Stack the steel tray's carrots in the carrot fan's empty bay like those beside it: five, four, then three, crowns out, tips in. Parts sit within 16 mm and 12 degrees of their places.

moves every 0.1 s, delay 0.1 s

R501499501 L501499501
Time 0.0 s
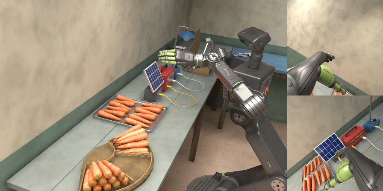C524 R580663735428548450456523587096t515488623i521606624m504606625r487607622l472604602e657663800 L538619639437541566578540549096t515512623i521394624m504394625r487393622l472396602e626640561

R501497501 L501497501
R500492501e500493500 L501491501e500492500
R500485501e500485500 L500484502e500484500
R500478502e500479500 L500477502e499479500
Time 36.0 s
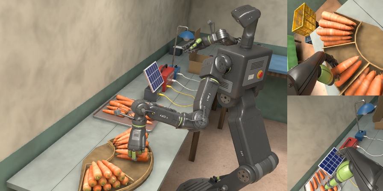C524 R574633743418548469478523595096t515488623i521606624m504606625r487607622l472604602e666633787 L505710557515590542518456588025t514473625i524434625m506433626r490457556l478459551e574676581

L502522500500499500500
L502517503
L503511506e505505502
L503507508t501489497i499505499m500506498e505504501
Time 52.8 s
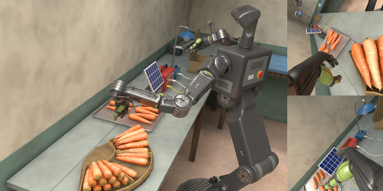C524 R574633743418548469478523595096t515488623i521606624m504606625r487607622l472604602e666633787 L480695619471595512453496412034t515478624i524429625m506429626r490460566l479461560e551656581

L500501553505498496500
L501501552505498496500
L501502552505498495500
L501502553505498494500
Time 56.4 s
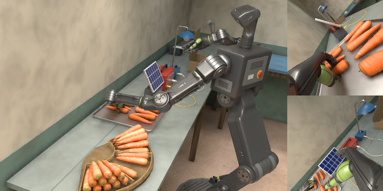C524 R574633743418548469478523595096t515488623i521606624m504606625r487607622l472604602e665633787 L479723691498593536468533411033t515477624i524429626m506429626r490460566l479461560e535674622

hold
Lt500496500i500506500m500506500
Lt500499500i499502499m501500500
Lt500494499i499504499m500502499r500500499l500500499
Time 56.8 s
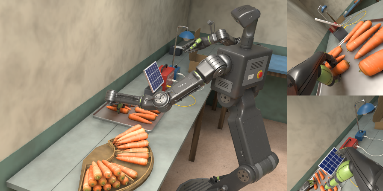C524 R574633743418548469478523595096t515488623i521606624m504606625r487607622l472604602e665633787 L479723691498593536468533411028t515476625i524432626m506433626r490460566l479461560e535674622

Lt501489497i499507498m500504498r500500497l501500498
L501497500t501485496i499509498m499506498l501500497
L501485499r500500497e497494492
L501470498499500501500i499509498m500506498r500500497l501500497
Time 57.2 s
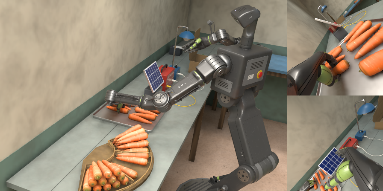C524 R574633743418548469478524595096t515488623i521606624m504606625r487607622l472604602e665633787 L479721691498593536468533411025t515474624i524433626m506434625r490460563l479461557e535673620

L501457493496500504500
L500452485493500506500r500500497l500499498
L499455474492500508500l500500498
L498464463491501509500r499500497l500500498
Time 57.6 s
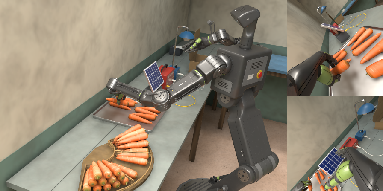C524 R574633743418548469478523595096t515488623i521606624m504606625r487607622l472604602e665633787 L479703684490596527466522409025t515474624i524433626m507434625r491460560l479461554e534664609

L496476454491501509500
L495486450491500509500
L496492449491500508500r500499499l500499499
L496494448491501508500
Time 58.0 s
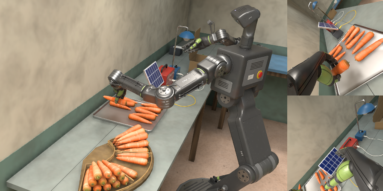C524 R574633743418548469478523595096t515488623i521606624m504606625r487607622l472604602e665633787 L476697665479597515464507407025t515474624i524433626m507434625r490460558l479461553e535656597

L496496448492501507500
L496497448492501506500t502486497r500499499l500499499
L495497446492501505500
L496497446492501504500
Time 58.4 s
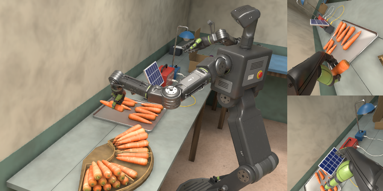C524 R574633743418548469478523595096t515488623i521606624m504606625r487607622l472604602e666633787 L474695643470595504462492408025t515474624i524433626m507434625r490459557l478459552e541650586

L499498446493501502500r500499499l500499499
L502498445494501500500
L505499445494501499500
L509500446495501499500e512500490
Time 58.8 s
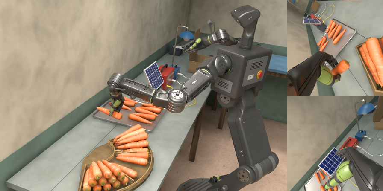C524 R574633743418548469478523595096t515488623i521606624m504606625r487607622l472604602e666633787 L474694616467594495461482410025t515474624i524433626m507434625r490458556l478458551e548652581

L513500447495501498500
L517501447496501497500
L520502449496501496500
L523503449496501496500
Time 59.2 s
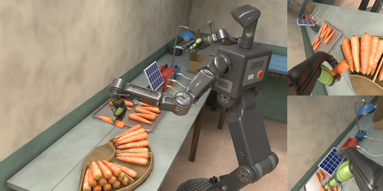C524 R574633743418548469478523595096t515488623i521606624m504606625r487607622l472604602e666633787 L481695594470595491458478412025t515474624i524433626m507434625r490458556l478458550e554653577

L524503449496501496500
L524503450497501496500
L523503450497501497500e513494490
L524504450496501498500e513493489
